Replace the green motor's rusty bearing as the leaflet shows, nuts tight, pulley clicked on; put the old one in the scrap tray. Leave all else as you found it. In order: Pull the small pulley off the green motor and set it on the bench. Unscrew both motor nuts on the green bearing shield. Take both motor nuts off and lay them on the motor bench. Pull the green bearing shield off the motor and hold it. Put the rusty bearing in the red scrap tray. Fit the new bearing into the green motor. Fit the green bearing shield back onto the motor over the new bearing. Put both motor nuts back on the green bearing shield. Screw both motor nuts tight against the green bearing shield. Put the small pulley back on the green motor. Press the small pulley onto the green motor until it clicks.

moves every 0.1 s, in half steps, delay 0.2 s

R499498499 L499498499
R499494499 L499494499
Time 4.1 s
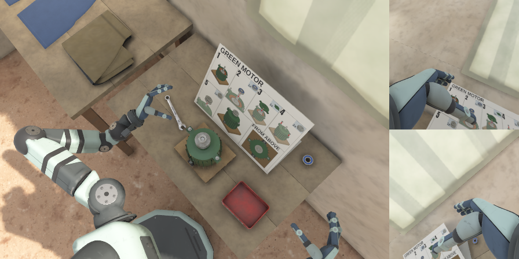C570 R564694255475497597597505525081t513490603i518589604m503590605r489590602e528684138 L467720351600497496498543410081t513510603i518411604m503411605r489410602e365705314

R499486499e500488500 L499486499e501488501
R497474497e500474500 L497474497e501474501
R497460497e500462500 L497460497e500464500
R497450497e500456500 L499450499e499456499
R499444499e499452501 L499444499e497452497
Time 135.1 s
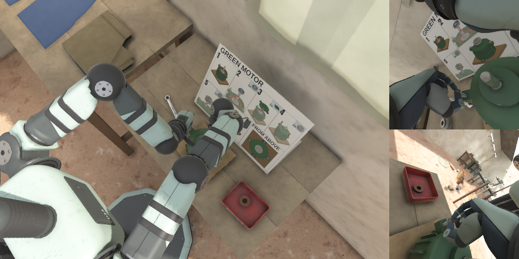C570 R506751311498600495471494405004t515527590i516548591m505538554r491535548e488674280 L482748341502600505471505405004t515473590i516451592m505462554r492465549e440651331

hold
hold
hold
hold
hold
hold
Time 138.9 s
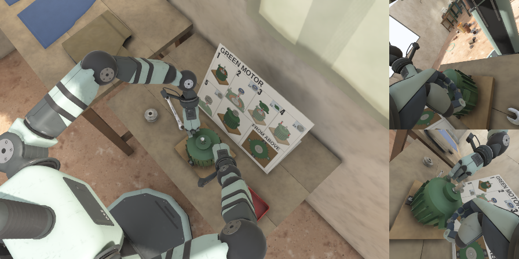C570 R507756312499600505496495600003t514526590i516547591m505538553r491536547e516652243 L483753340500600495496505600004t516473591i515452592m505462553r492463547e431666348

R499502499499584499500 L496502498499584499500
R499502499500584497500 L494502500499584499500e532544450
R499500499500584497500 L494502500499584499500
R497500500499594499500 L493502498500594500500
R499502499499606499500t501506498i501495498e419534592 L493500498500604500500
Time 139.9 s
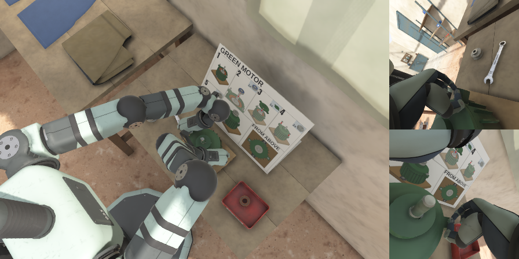C570 R507755310505600502599495511004t514526590i515547592m505538553r491536547e494658274 L482753339495600500599505510004t514473591i515452592m505462553r492463547e447683325

Rt501497500i500502500 Lt500502500i500498500
Rt500494500i499506500m500500501r500499501 Lt499505500i499496500
Ri499507500m500499505r500499504 Lt499505500
Rt500498500i499505500m500500505r500498506 Lt499502500i499496500m500501502r500501502
Rt500502500m500500505r500499506 L497498497t500499500m500501506r500501504
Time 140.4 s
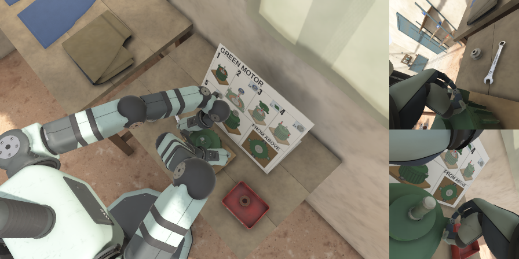C570 R507756310505600501599495509010t514522590i515551592m505538553r491536547e493657275 L482754339495600499599505509009t515477591i515448592m505462553r492463547e447683325

Rt500503500m500500505r500499504 Lt500498500m500502506r500501504
R499498499t500503500r500500503 L497496497m500500505r500501504
Lm500500504r500501504
hold
R499498499 Lm500500502r500501502
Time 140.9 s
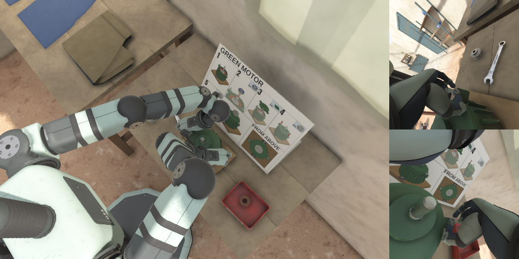C570 R507756310505600501599495509012t514522590i514556592m505537561r492534554e493657275 L482754339495600499599505509011t514478591i514444592m505464559r492465552e447683325

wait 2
Lr500500501
hold
L494498497
hold
L496498498
hold
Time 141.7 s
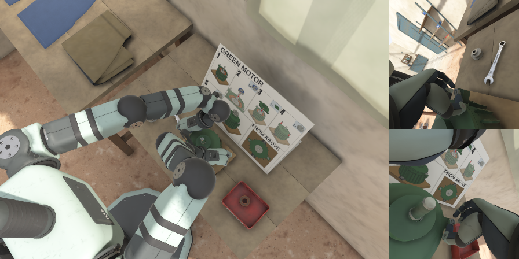C570 R507755310505600501599495509011t514523590i514556592m505537562r492534555e493657275 L482753339495600499599505509011t514477591i514444592m505464562r492466556e447682325

hold
R497496500499456501500 L499498499500458500500
R494496503497414500500 L500496497503416500500
R496494501500404500500 L499496499501408501500
R497498500500412500500 L499496499500416500500
R499498499501414501500 L499496499500418500500
R500498500501416501500 L499496499501420501500
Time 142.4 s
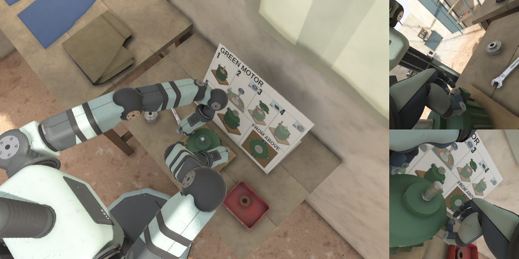C570 R507755311504600502584495554011t514523590i514556592m505537562r492534555e500651266 L482753339495600497585505552011t514477591i514444592m505464562r492466556e444681332

R500494500501416501500e551504421 L499498499501420501500
R499496501501406501500 L499498499501412499500
R497496503503396500500 L497498500501402499500
R497496503503390500500 L497496500500398500500
R497496503501390501500 L497498500500398500500
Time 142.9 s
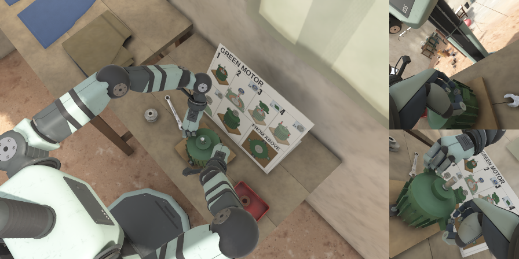C570 R507755311501600504522496598011t514523590i514556592m505537562r492534555e513649247 L483753340498600495524505597011t514477591i514444592m505464562r492466556e435670345

R496498501500390503500 L499498501501398501500
R496500498500390503500 L499498501501396501500
R496500498500390500500 L499498501501396501500
R494498497500390500500 L497498500503394500500
R494498494499392501500 L497498500503396500500
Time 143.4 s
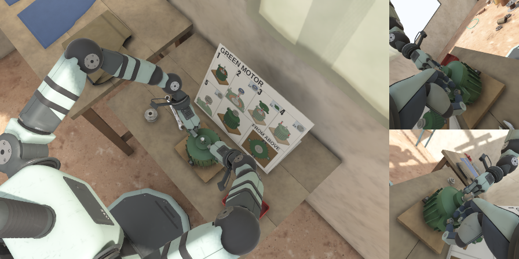C570 R506755312496600504429495571011t514523590i514556592m505537562r492534555e514656250 L483753340503600496435505576011t514477591i514444592m505464562r492466556e421655354

R494498494499392501500 L496498501503396500500
R496500496499396499500 L497500500501400501500e517488483
R497500497499402499500 L499500499501406501500
R497498494500408500500 L497500500503410503500
R497498494500410500500 L500498500504412502500
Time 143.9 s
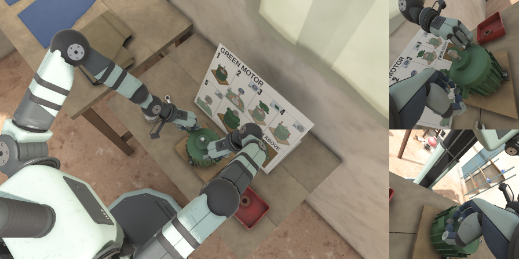C570 R506755312495600499402495478011t514523590i514556592m505537562r492534555e505670267 L482753341504600500401504491011t514477591i514444592m505464562r492466556e417649353

R497498494499410499500t500501500i500498500e448530541 L501498499504412502500t500498500i500503500
R497500494499406499500t500504500i500495500 L500500497504408502500t501495500i501505500
R497500494499406499500 L500500497504408502500i501505500
R499500496499442499500t500503500i500495500 L500500497503442500500t500497500i501506500
R497498497500482500500t500502500i500495500 Lt500501500i501505500
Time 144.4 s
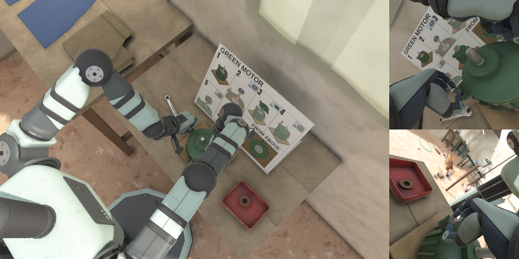C570 R506755311497600496453495412009t514524591i515554592m505537562r492534555e492679278 L482753341503600503439504421008t514476591i515446592m505464562r492466556e435650338

R497500497500506500500t500502500i500499500 L499502499501502501500t499503500i500506500
R499500499500516500500t500501500 L499502499500512500500t500501499i500502499
R499500499500546500500t500500499i500497498 L499502499499544501500t500497498i500503497m500500499r500500498e471490536
R497498497500578500500t500502498i501493497m500500498r500500498 L499502496497576500500t500494497i501505496m500500497
R497498500500592500500t501504497i502492496m500500497 L499500496499588499500r500500497
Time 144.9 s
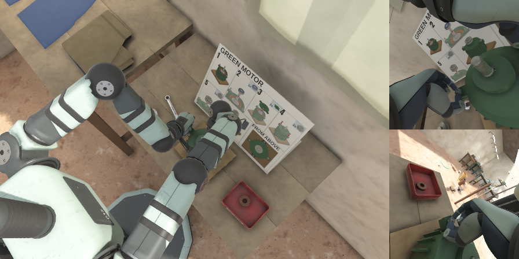C570 R506755311498600495472495404004t514528591i515551592m505537562r492534555e488679280 L482753341503600505457506410005t514475591i515452593m505464562r492466556e439652333

R497498500501592499500r500500498 L499500496499588499500t500495498i501507497m500500497
R500496500501592499500t501505498i501493497m500500497r500500498 L499498496499588499500t501495499m500500497r500500498
R500496500500594500500r500500498 L499498496497592497500r500500498
R501496499500598500500m500500497r500500498 L499498496497596497500m500500497r500500498
R501496499503604500500r500500498 L500500494497602497500r500500498
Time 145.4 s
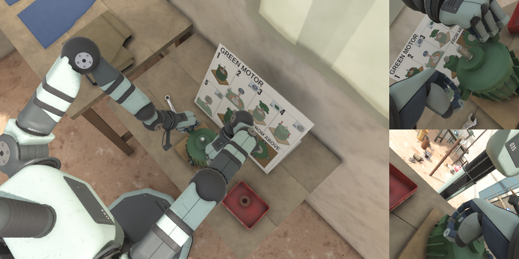C570 R506756311496600497412495453003t515528589i516549591m505537559r492534553e500674271 L482753341504600502407505464003t514473590i515451592m505464558r492466552e422648349

R500498497503608500500m500500498r500500498 L499500493497606497500m500500497r500500498
R500498497500608500500m500500498r500500498 L497500494499606499500r500499498
R501498499500606500500 L497502494499604499500m500499498r500499498
R501496499501606499500m500500498r500501498e527464436 L496502496499606499500
R500496497501606499500 L496502496499604499500
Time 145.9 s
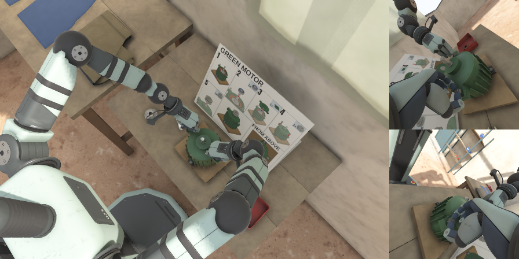C570 R506756312495600502410495544003t515527590i515548592m506537555r492534550e511660256 L483753341505600498415505552003t514473590i515452592m506464554r492466549e417652355

R500498497501610499500 L494504497500606500500r500499499
R499498499501608499500 L494504497500604500500
R499498499501608499500m500501499r500501499 L494504497500606500500
R499498499500604500500 L493504498500600500500
R499500499499596499500 L493504498500592500500
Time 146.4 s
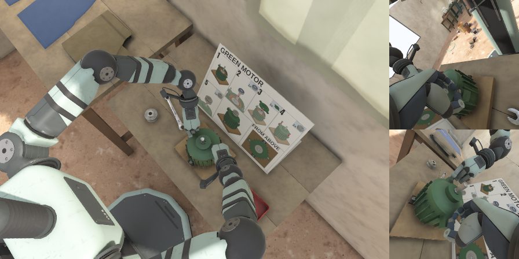C570 R507756312499600505479495598003t514527590i515548592m506537553r492535548e515652244 L483753340501600495485505599004t514473590i515452592m505463553r492464547e430665348

R497500500500588497500 L493504498500584500500e536558451
R496500498500584497500 L494504500499580499500
R497498500500584497500 L494504500499578499500
R496498501499586499500 L494504500500580500500
R496500501499596499500 L493504501500590500500
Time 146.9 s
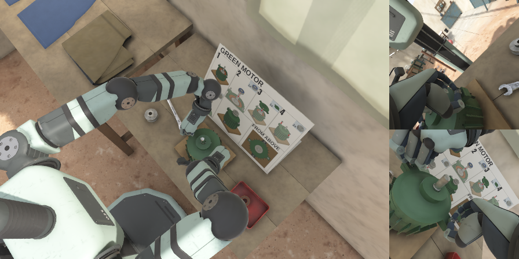C570 R507756311503600504567495574003t515527590i515548592m506538552r491536547e507650258 L482753339497600496570505571004t514473590i515452592m505463553r492464547e441679336

R497500500499598499500t501504498i501495497e429532571 L493504501500590500500t501496498i501505498
R496498501500564497500t500502499i500498499 L494504500500558500500t500498499i500502499
R496498501500526497500t500500499i500501500 L496502501500522500500t501500500i500499500
Rt500499500 Lt500501500
Ri500501500 L496502498i500499500
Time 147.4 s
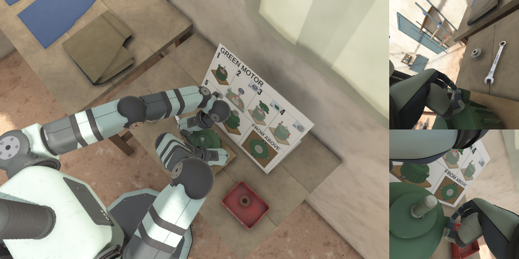C570 R507756310505600501600495507004t514527590i515548592m506538552r491536547e491657275 L482753339494600499600506506004t514474590i515452591m505463553r492464547e447683325

Rt501499500i500501500 Lt500502500i500498500
Rt500497500i499503500 Lt500504500i499496500
Rt500494501i499506499m500499503r500499502 Lt500506500i499495500
Rt500496500m500499506r500499504 Lt500504500m500500501r500500501
Rt500499500m500498506r500499504 Lt500500501i499497500m500501505r500501504
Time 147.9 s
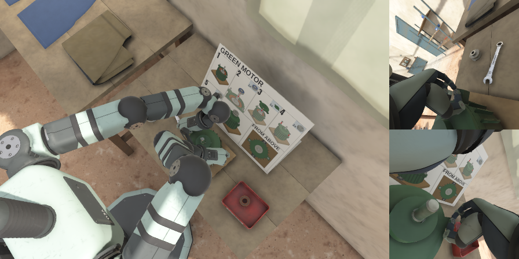C570 R507755311505600500600494505007t514525590i515551592m506538552r491536547e491657276 L482754340494600499600506505008t514476590i515449591m505463553r492464547e447684325

Rt500502500i500501500m500499506r500499505 Lt501497500i500498500m500500505
R499498499m500500504r500499504 Lt501497500m500500505r500501505
R499496499m500501503r500499504 L496496498m500500505r500501504
Lr500501504
hold
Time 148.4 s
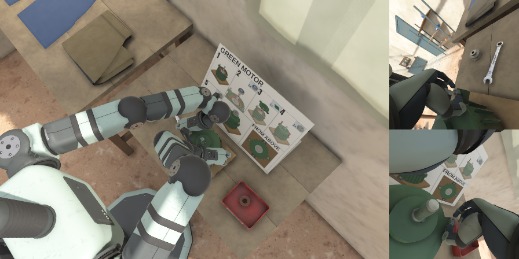C570 R507755311505600500600495505011t514522590i514556591m506536561r492534553e491657276 L482754339494600500600506505011t514478590i515444591m505463558r492465551e447684325

Lm500500501
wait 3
R500500500500456500500 L499498496501458499500
R500500500499412501500 L499498496501416499500
R499498499499402501500 L500496497501406501500
R499498499501410501500 L500498497501414501500
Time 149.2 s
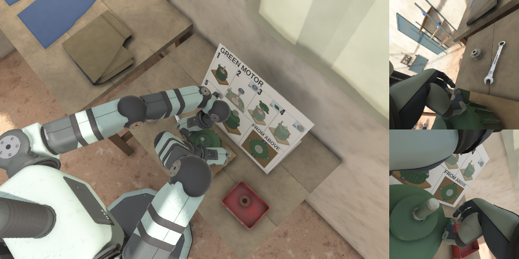C570 R507755311505600501598495517011t514523590i514556592m506537562r492534555e492656275 L482754339495600499599505516010t515477590i515444591m505463562r492466555e446683327

R500498500501414501500 L499498499501418501500
R500496500501416501500 L497498500501420499500
R499496501501416501500 L499498499501420499500
R499496501503408500500 L499496499500414500500
R499496501503400500500 L497496500500406500500
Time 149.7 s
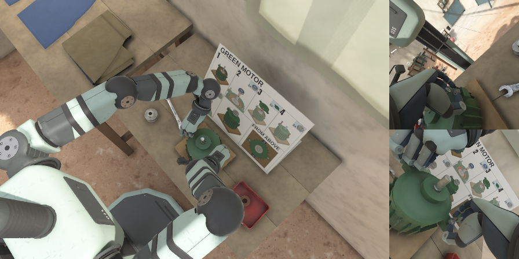C570 R507756311502600503554496584011t514523590i514556592m506537562r492534555e507648256 L482754340497600496556505583010t515477590i515444591m505463562r492466555e439676339

R497498503501392501500 L497498500501398501500
R496498501501390501500 L497498500501396501500
R494498500501390501500 L499498501500396500500e441450537
R496498498500390500500 L499498501500394500500
R496498498500390500500 L499498501500394500500
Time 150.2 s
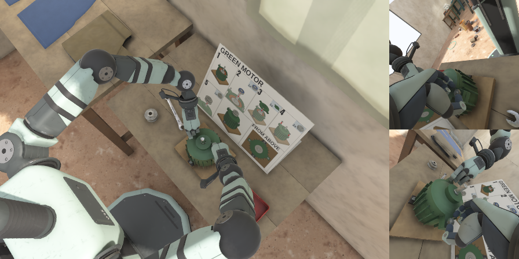C570 R507755312499600504477495597011t514523590i514556592m506537562r492534555e513651247 L483753340500600496481504598010t515477590i515444591m505463562r492466555e428661350

R496498498499390501500 L497498503503396500500
R494500497499392501500 L497498500504396502500
R496500496500392500500 L497498500501396501500
R497498494500396500500 L497498500503400500500e517488483
R496498496499400499500 L497498500504404502500
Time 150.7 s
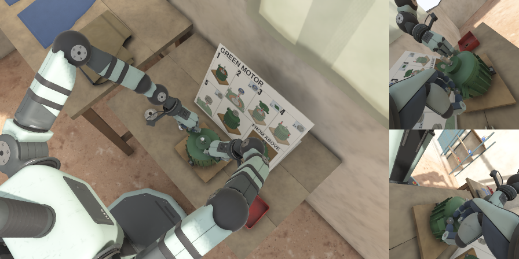C570 R506755312495600501403495522011t514523590i514556592m506537562r492534555e509664261 L482753341504600498405504530010t515477590i515444591m505463562r492466555e416650355

R496498496499408499500 L499500499503408503500
R497498494499410499500 L500500497501412501500
R497500494499412499500t500501500i500499500 L500498497503414500500t500499500i500501500
R497500494499408499500t500504500i500495500 L500498500504408502500t500495500i500505500
R497500494499404499500e450516534 L499502499504406502500
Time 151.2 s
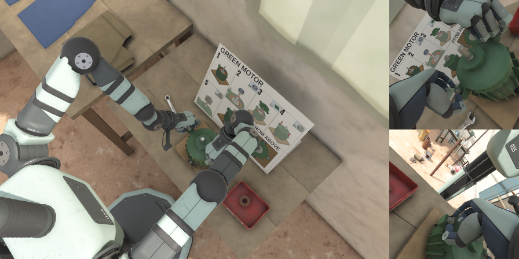C570 R506755311496600497422495438011t514523590i514556592m506537562r492534555e498678273 L482753341504600501415504447010t515477590i515444591m505463562r492466555e426648346

R496500496500436500500t500504500i500495500 L499502496503434500500i501505500
Ri500495500 L500500497501474501500t500503500i501505500
R500498497500502500500i500500499 L500500500501500501500i501505500
R499500499499510499500t500502500i500501500 L499502499501508501500t500502500i500501500
R499500499500538500500t500498499i500497499 L499500499500536500500t500497499i500501498m500500499r500500499
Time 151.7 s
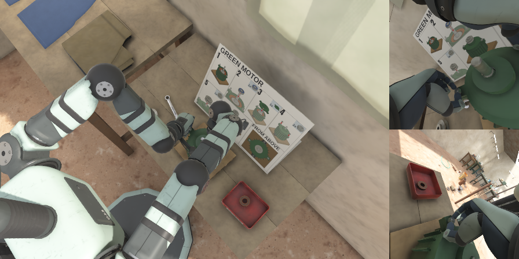C570 R506756311498600496474495404004t514527591i515551592m506537562r492534555e489681280 L482753341502600504461505408004t514473590i515450592m506463562r492466555e439653332

R497498497500574500500t501501498i501494498m500500499r500500499 L500500497497570500500t500495499i500503498m500500497r500500497
R497498497500592500500t501503498i502492497m500500497r500500497 L497500497497586500500t501494498i501505498
R497498500500592500500t501504498 L499500496497588497500m500500497
R500496500500590500500t500502499i500495498m500500497 L499500496497588497500t500495498i501507497m500500497r500500498
R500496500501594499500t500503499i500495498m500500497r500500498 L499498496497592497500r500500498
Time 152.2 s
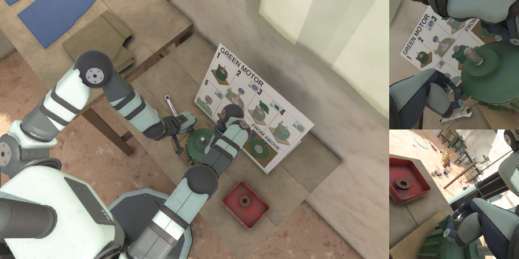C570 R506756311496600496433495426003t515527590i515550592m506537561r492534554e496680275 L482753341503600503426504433003t515473590i515451591m506463560r492466553e431649341

R500498500501596499500t500504499i500494497r500500498 L500498497499596499500m500500497r500500498
R500498500503600500500t500504498i501494497m500500497r500500498 L500500494497600497500r500500498
R501498499501606501500t500506498i501493497r500500498 L500500494497604497500t501496498m500500498r500500498
R501498499501606501500m500500498r500500498 L499500496497606497500m500500498r500499498
R501498499500606500500m500500498r500501498 L499502496499606499500
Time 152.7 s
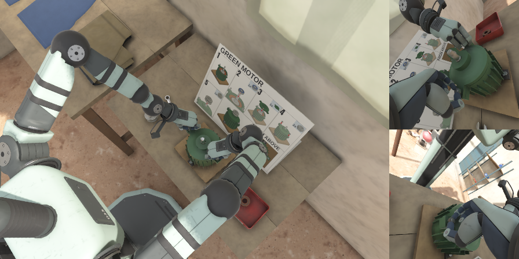C570 R506756312495600500400495504003t515527590i515549592m506537556r492534551e507667263 L483753341505600500401505512003t514473590i515451592m506463555r492466550e416650354

R501496499501606499500r500501498 L497502494499604499500
R501498499501606499500e518464452 L496502496499604499500t501494498m500499499r500499499
R500498500501608499500 L496502496499606499500
R500498497501606499500m500501499r500501499 L496504496501602499500
R499498499501608499500 L494504497501604499500
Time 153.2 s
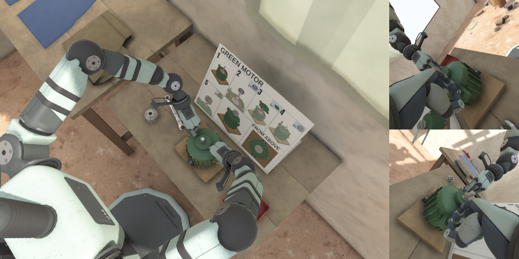C570 R507756312497600504449495586003t514527590i515548592m506537553r492535548e513653249 L483753340503600495454506589003t514473590i515452592m506463553r492465548e424659352

R499498499500608500500 L494504497500604500500
R499500499499598499500e469496552 L494504497499594501500
R499500499499588499500 L493504498499584499500
R497500500500582497500 L493504498499580499500
R497500500500584497500 L493504498500582500500e529540450
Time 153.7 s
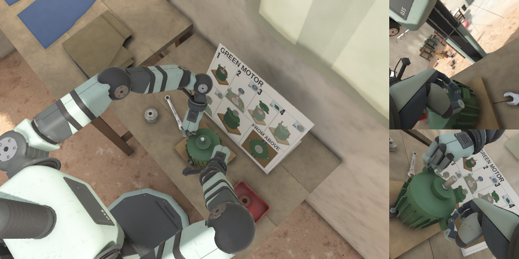C570 R507756311501600504541496591003t514527590i515548592m506538553r492536547e510648252 L483753339498600496544505590004t514473590i515452591m506462553r492464548e438675342

R497498500500586497500 L494504500500582500500
R497500500499596499500 L494504500500588500500
R496500501499600499500t502505497i501495497 L493504498499592499500t502495499i501505498
R496498501499570499500t501502499i501498499 L494504500500564500500t501498499i501502499
R497498500499530499500t500499500i500501500 L496504498500524500500t499500500i500499500
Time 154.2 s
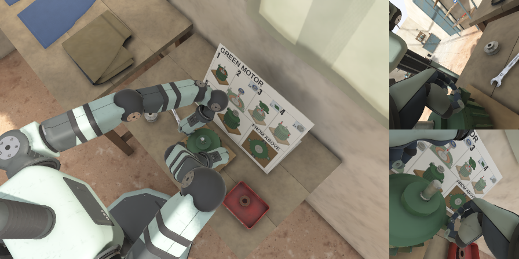C570 R507756310504600502593496536003t514527590i515548592m506538553r492536547e496654271 L482753339495600498594505533004t513473590i515452591m506462553r492464548e445683329

L496502498t500501500
Li500499500
R497500500t500499500i500501500 Lt500502500i499498500
Rt500497500i499503500 Lt500503500i499496500
Rt500494500i499507499m500499502r500499502 Lt499505500i499496500
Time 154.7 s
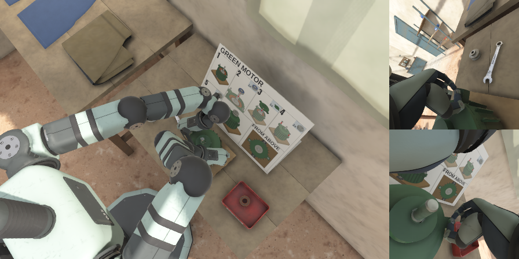C570 R507756310505600500600495505005t513526590i515550592m506538553r492536547e491657276 L482754339495600499600505505005t513474590i516451591m506462553r492464548e447683325

Rt500496500m500500505r500499504 Lt500503500i500496500m500500501r500500501
Rt501499500i500503499m500500505r500499506 Lt501501500i500497500m500501504r500501504
Rt501502500m500500505 Lt501498501m500502506
R499498499m500500504r500499504 Lm500501506r500501505
R499496499m500499504 L496496498m500500505r500501504
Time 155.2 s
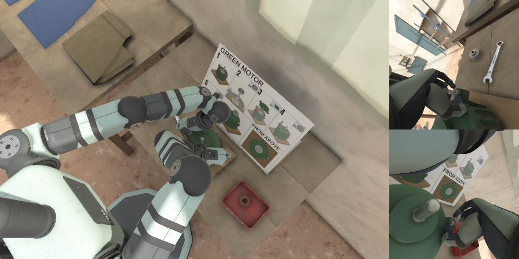C570 R507756311505600500600495505013t514521590i514556591m506537557r492534551e491658276 L482754339495600499600505505012t513479590i515446591m506463554r492465549e447683325

Rr500500502
Lm500500502r500500502
Rr500500501 L497498497
hold
hold
hold
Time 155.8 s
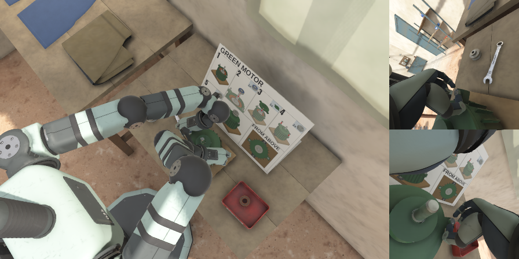C570 R507755311505600500600495505011t514523590i515556591m506536562r492534555e491657276 L482753339495600499600505506010t514477591i515445591m506464562r492466555e447683325

hold
R500500500
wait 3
R499498499500462500500 L497498497501454501500
R499498499500422500500 L497500497501406501500
R499498499501406501500 L499498499501386501500
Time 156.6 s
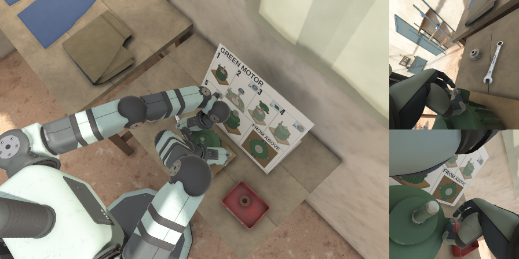C570 R507756311505600500600495508011t514523590i515556591m506536562r492534556e491657276 L482754339495600499600505508010t514477591i515445591m506464562r492466555e447683325

R499498499501408501500 L500498497503386500500
R500498500501410501500 L499496499503388500500
R500496500501412501500 L499496499501392501500
R499496501501412501500 L499496499500392500500
R499494501503408500500 L500498500500388500500
